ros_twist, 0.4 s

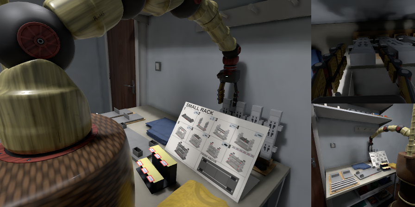R 875 77 272, 14 0 -99, 0 -100 0, 66. Base. Camera 39 -376 514, 56 78 -29, 81 -58 1

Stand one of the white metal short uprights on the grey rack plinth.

twist: {linear: {x: 0.001, y: 0.000, z: -0.001}, angular: {x: 0.00, y: 0.00, z: 0.00}}
gripper: {position: 0.030}
cmd_vel: {linear: {x: 0.000, y: 0.000}, angular: {z: 0.000}}
